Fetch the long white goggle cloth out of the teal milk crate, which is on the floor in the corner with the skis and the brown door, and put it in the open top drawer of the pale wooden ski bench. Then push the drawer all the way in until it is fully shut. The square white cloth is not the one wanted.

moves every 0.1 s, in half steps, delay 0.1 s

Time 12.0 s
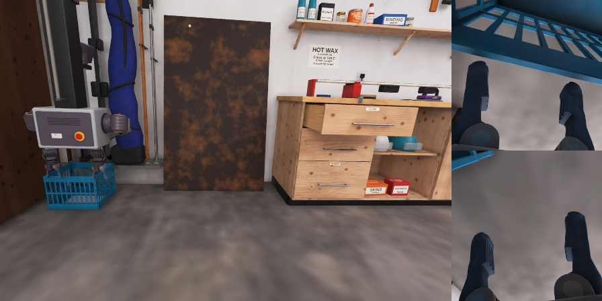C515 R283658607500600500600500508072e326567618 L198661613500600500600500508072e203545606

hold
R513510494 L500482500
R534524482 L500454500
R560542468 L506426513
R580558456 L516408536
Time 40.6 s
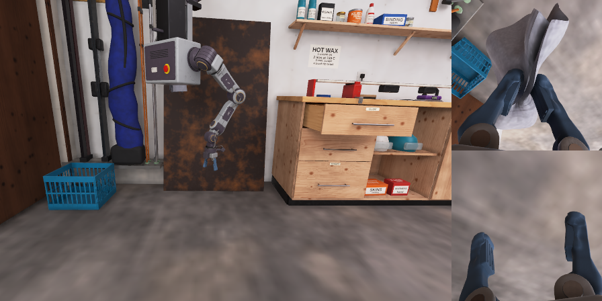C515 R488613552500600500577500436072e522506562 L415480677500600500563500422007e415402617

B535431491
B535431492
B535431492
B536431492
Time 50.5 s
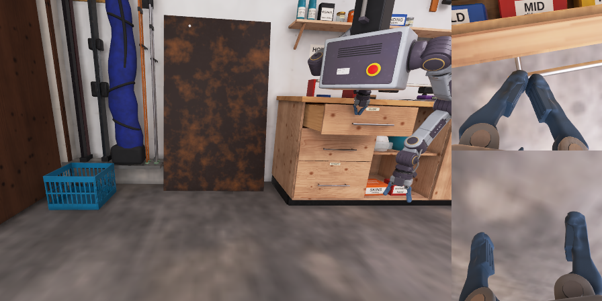C515 R698612476500600500565500424072e733506481 L695527576513590541595500468000e665423563

hold
L498500512
L497500528
L497500541503500499500
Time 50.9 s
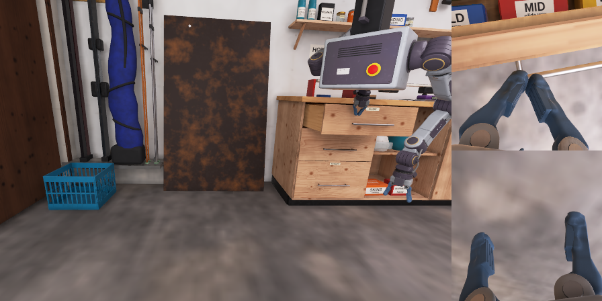C515 R698612476500600500565500424072e733506481 L695527578514590541595500468000e665423564

L497500553505498498500
L495500574513498496500
L493500607521496495500
L491498633529494492500
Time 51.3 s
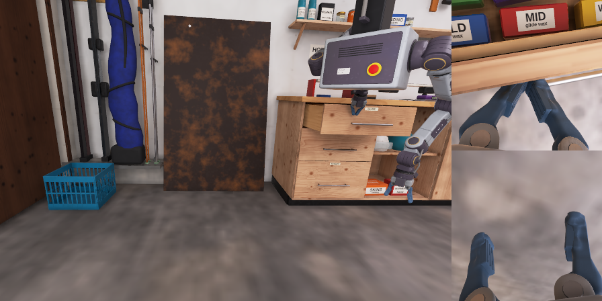C515 R698612475500600500565500424072e733506481 L694527588515587546595500469000e664424567

L489498646531494492500
L488496647531494492500
L488494647531494492500
L488494647531494492500
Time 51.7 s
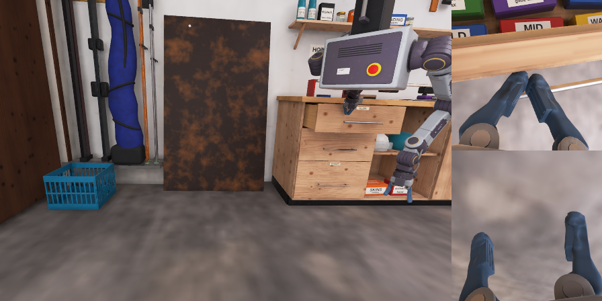C515 R698612475500600500565500424072e733506481 L693528606517580558596500471000e664428572

L487492649534494491500
L489492650534494491500
L487492649534492491500
L488492647533494493500
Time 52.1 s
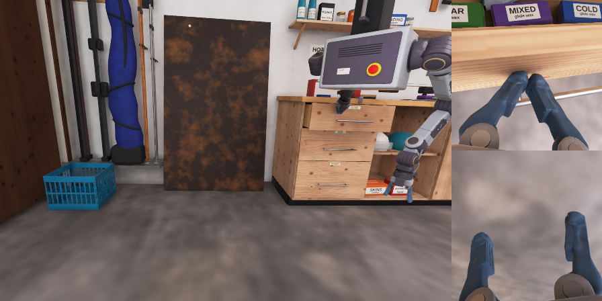C515 R698612475500600500565500424072e733506481 L692528628519568571597500475000e664434578

L489492641531494492500
L491492621526496493500
L492492597521496495500
L494492571
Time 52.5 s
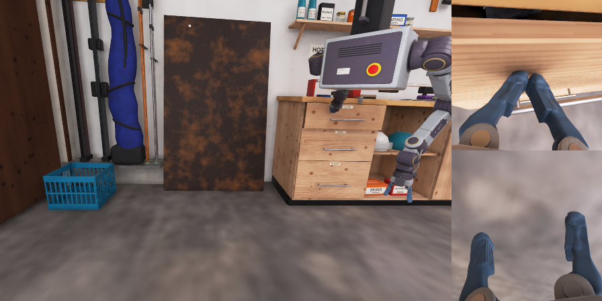C515 R698612476500600500565500424072e733506481 L690527646519557580597500477000e664441584

L494492554
L496492546
L497494541
hold
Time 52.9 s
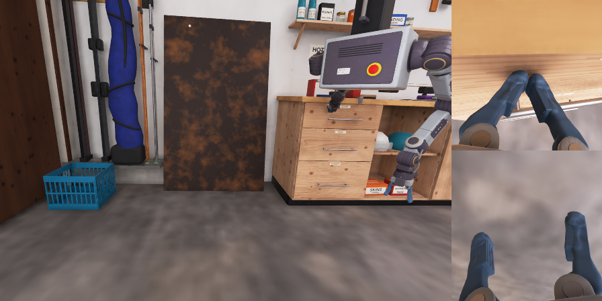C515 R698612474500600499565500424072e733506481 L690527650519555581597500478000e663443586

L496494538
hold
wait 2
L497490510503500499510
L494486481503500499519
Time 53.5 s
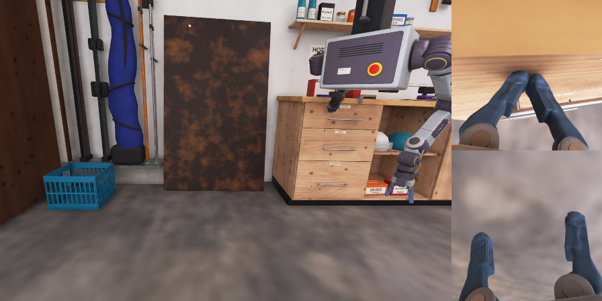C515 R698612474500600499565499424072e733507481 L690527650519555581597500478000e663443586

L493480449500500500500
L494480418495502502533
L495484402489502503500
L496484408486504504532
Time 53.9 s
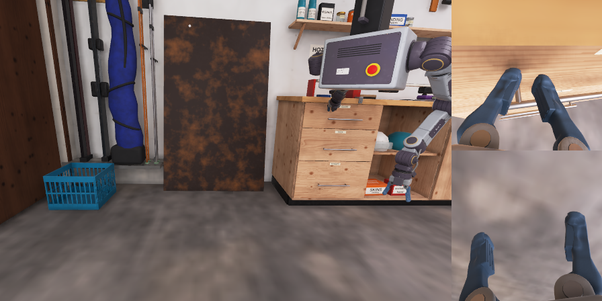C515 R698613477500600500565500424072e733506481 L688524643519556581597500477021e664437582

L496482421485504503500
L495482427484504505529
L495482427484504505500
L495482427484504505520
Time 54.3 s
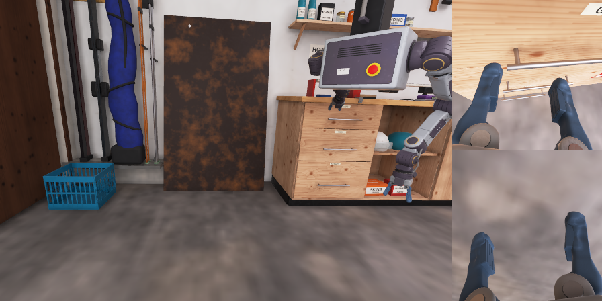C515 R698613476500600500565500424072e733506481 L688522630519562576597500475057e662430577

L497484437486502504500
L497488449489502503500
L499492468
L499496481
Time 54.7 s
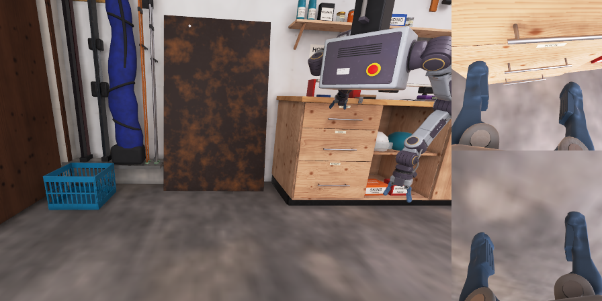C515 R698613476500600500565500424072e733506481 L687519621519568571596500474072e661425574

L499498493
hold
hold
hold
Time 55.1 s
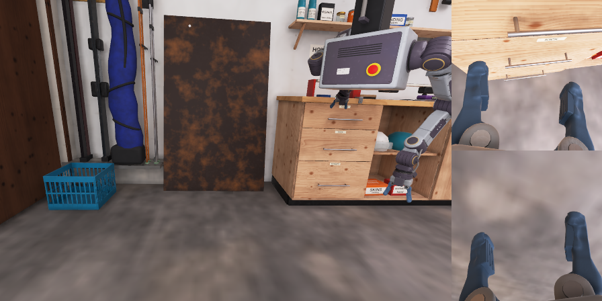C515 R698612476500600500565500424072e733506481 L687519619519569570596500473072e661425573

hold
hold
hold
hold
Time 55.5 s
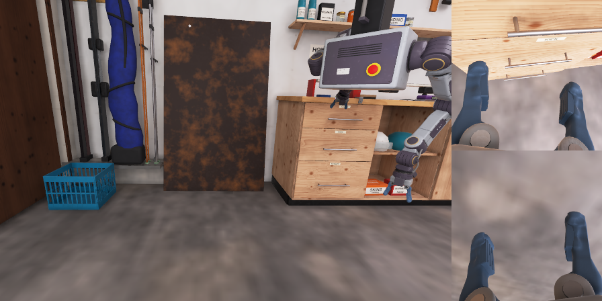C515 R698612476500600500565500424072e733506481 L687519619519569570596500473072e661425573

hold
hold
hold
hold
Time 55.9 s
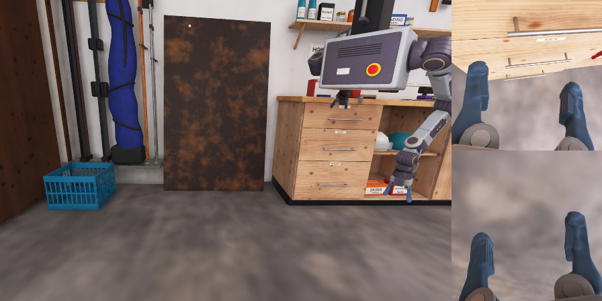C515 R698612476500600500565500424072e733506481 L687519619519569570596500473072e661425573

done
